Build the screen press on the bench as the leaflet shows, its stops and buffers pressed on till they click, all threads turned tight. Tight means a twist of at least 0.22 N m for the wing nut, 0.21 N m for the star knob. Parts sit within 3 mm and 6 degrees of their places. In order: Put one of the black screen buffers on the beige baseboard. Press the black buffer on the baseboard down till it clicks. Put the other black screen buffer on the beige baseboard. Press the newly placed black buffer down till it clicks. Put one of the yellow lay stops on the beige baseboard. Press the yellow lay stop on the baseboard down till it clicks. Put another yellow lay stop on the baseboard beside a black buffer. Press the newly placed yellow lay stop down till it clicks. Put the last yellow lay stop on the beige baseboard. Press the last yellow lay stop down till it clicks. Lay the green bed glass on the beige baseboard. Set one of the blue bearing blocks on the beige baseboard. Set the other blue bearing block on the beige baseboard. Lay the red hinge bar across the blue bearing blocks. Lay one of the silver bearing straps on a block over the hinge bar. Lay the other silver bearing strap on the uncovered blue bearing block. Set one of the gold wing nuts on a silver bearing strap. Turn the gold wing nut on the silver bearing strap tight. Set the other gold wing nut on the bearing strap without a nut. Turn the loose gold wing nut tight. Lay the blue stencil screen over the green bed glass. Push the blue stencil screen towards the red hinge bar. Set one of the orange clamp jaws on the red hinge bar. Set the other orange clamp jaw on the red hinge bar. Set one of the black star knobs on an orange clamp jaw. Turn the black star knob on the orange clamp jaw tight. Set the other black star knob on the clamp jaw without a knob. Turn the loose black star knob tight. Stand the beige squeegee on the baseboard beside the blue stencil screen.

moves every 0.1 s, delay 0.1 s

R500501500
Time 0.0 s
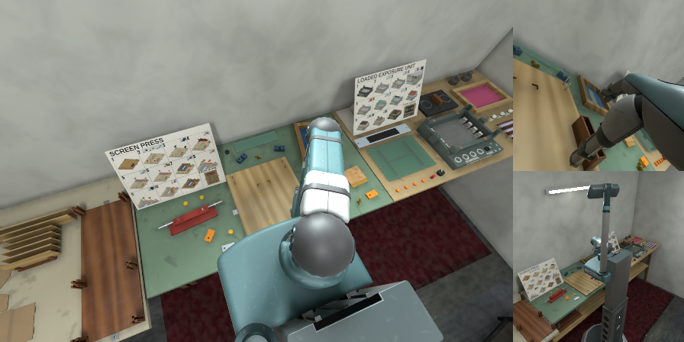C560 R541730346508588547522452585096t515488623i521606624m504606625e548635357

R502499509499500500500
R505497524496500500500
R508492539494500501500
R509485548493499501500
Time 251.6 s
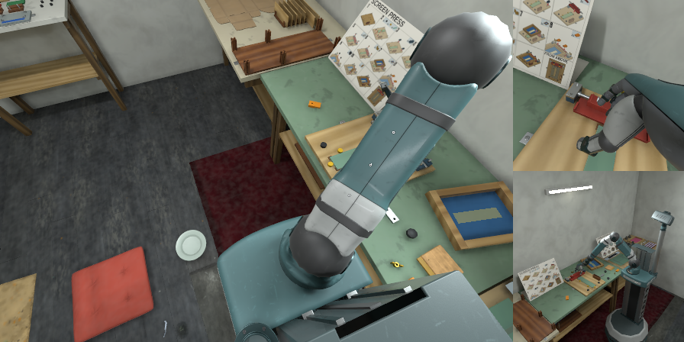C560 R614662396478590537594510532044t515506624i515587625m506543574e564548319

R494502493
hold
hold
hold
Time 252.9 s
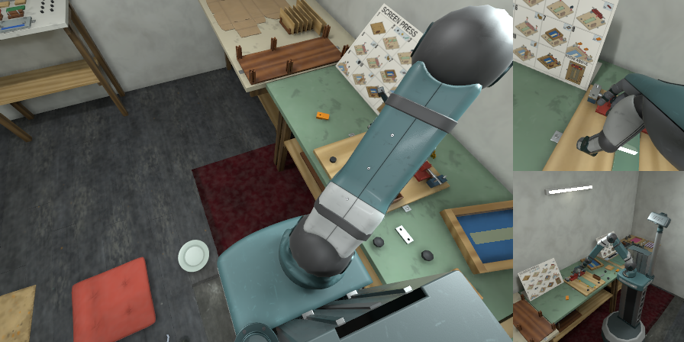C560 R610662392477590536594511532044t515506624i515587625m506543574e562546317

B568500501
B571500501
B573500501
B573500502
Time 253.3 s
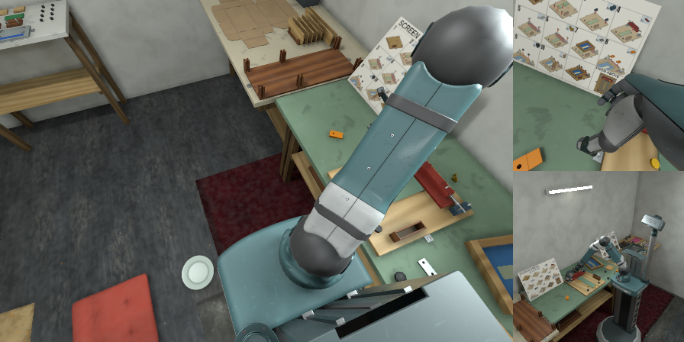C560 R610662391477590536594511532044t515506624i515587625m506543574e562546316

B571500502
B568500502
B564500501
B559500501
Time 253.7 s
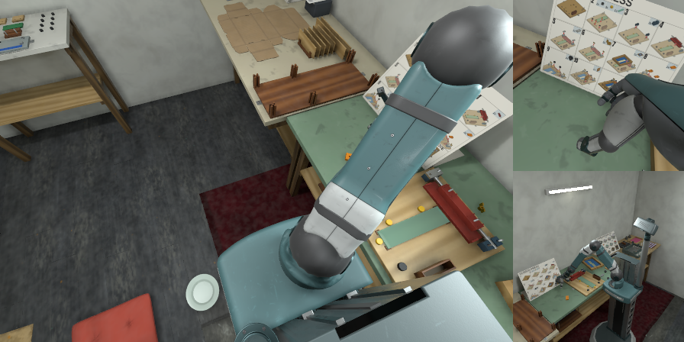C560 R610662391477590536594511532044t515506624i515587625m506543574e562546316

B553500501
B545500501
B537500501
B528500500
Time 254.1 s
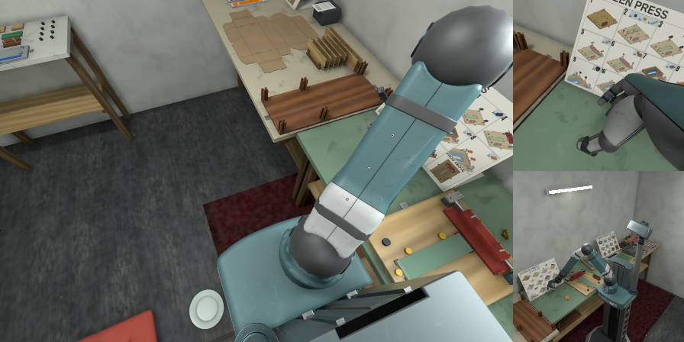C560 R611663391477590536594511532044t515506624i515587625m506543574e562546316

B518500500
B508500500
B502500497
B500500489
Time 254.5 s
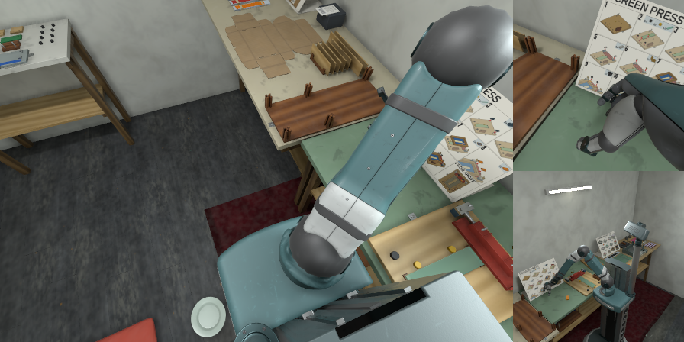C560 R611663391477590536594511532044t515506624i515587625m506543574e562546316

B500500478
R500501500 B500500468
B500500458
R501501499 B500500450
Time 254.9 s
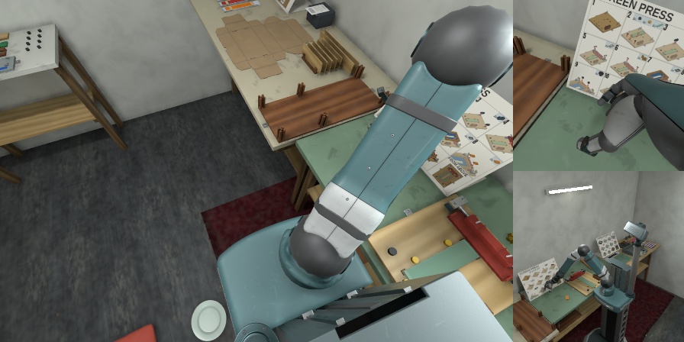C560 R610662391477590536594511532044t515506624i515587625m506543574e562546316

B500500443
B500500436
R501501500 B499500429
B499500424
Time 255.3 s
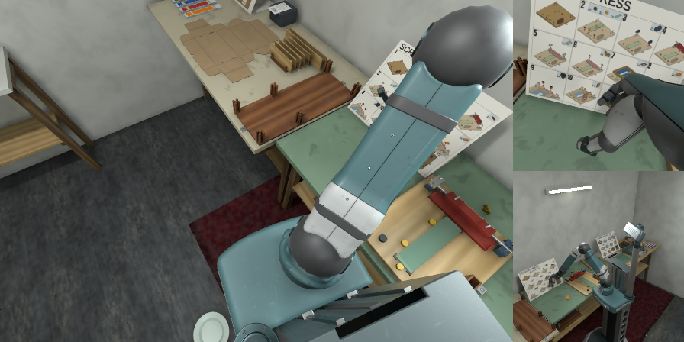C560 R611662391477590536594511532044t515506624i515587625m506543574e562546316

B500500420
R500501500500501500500 B501500417
R500501500 B500500415
R500501499500500500500 B500500415
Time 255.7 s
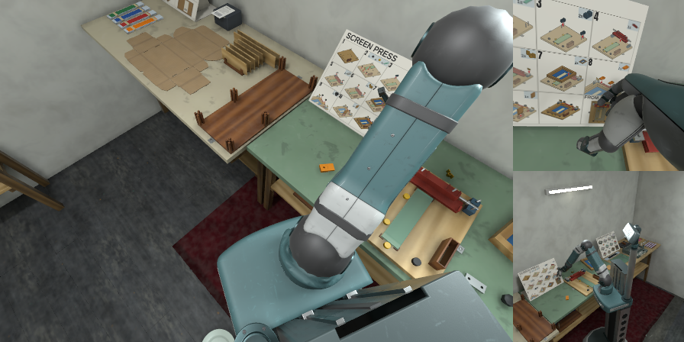C560 R611662391477590536594511532044t515506624i515587625m506543574e562546316

B500500416
R500501500 B500500418
B500500421
B500500425
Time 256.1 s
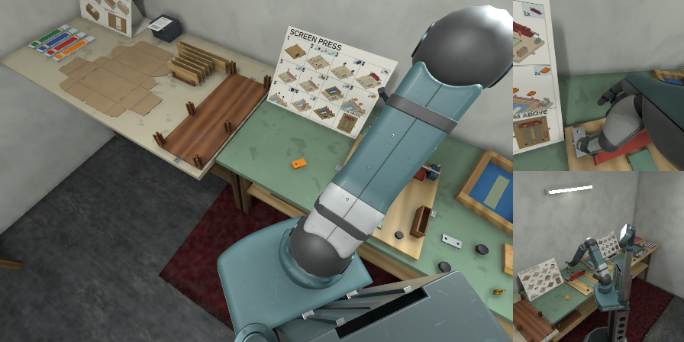C560 R611662391477590536594511532044t515506624i515587625m506543574e562546316

B500500430
B500500436
B500500443
R500501500 B500500452
